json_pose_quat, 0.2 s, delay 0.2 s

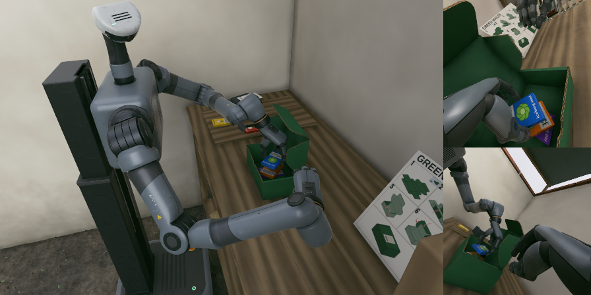R 541 -275 987, 21 72 -66, 18 64 75, 10, tips 16 34 124, 25 60 125, 6 60 124, -14 61 121. L 533 -39 908, 0 1 -100, -80 59 0, 35, tips 17 -10 124, 26 -79 125, 6 -44 66, -13 -42 59. Base. Camera 257 -936 1613, 7 82 -57, 99 -13 -6
{"right": {"position": [0.541, -0.275, 0.987], "rotation": [0.061, 0.126, 0.902, 0.407], "gripper": 0.010, "thumb": [0.016, 0.034, 0.124], "index": [0.025, 0.060, 0.125], "middle": [0.006, 0.060, 0.124], "ring": [-0.014, 0.061, 0.121]}, "left": {"position": [0.533, -0.039, 0.908], "rotation": [0.001, -0.450, 0.893, 0.003], "gripper": 0.035, "thumb": [0.017, -0.010, 0.124], "index": [0.026, -0.079, 0.125], "middle": [0.006, -0.044, 0.066], "ring": [-0.013, -0.042, 0.059]}, "base": [0.000, 0.000, 0.000]}

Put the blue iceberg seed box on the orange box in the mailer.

{"right": {"position": [0.541, -0.276, 0.987], "thumb": [0.016, 0.034, 0.123], "index": [0.024, 0.060, 0.125], "ring": [-0.014, 0.060, 0.121]}, "left": {"position": [0.537, -0.038, 0.878], "rotation": [0.004, -0.464, 0.886, 0.001], "gripper": 0.020, "thumb": [0.017, -0.017, 0.124], "index": [0.027, -0.073, 0.125], "middle": [0.006, -0.045, 0.065], "ring": [-0.013, -0.043, 0.058]}}
